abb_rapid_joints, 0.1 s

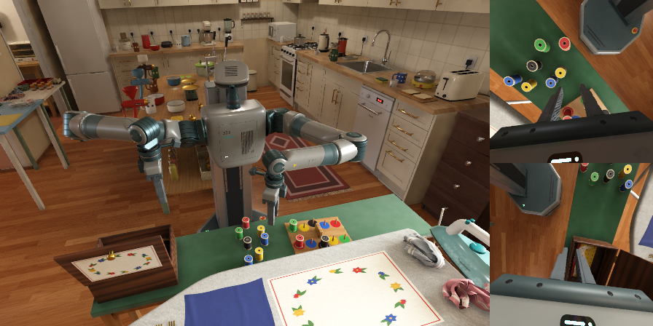R joints 143 63 -121 119 -62 95 -40, 455 -368 1036, 0 1 -100, 100 1 0, 20. L joints 95 20 -86 108 96 -94 -38, 527 24 889, 0 1 -100, -80 60 0, 43. Torso joints 568. Base. Camera 1237 -273 1633, -81 22 -54, 28 96 -3
T_ROB_R: MoveAbsJ [143.1,63.0,-120.6,118.6,-62.1,94.8,-40.1], vmax, fine, tool0;
T_ROB_R: g_MoveTo 19.7;
T_ROB_L: MoveAbsJ [95.3,20.4,-86.2,108.3,96.3,-94.0,-38.4], vmax, fine, tool0;
T_ROB_L: g_MoveTo 43.3;
Set_torso [567.9];
Set_base [0.0,0.0,0.0];

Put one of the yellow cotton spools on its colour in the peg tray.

T_ROB_L: MoveAbsJ [95.1,17.5,-85.8,106.8,95.9,-94.2,-45.7], vmax, fine, tool0;
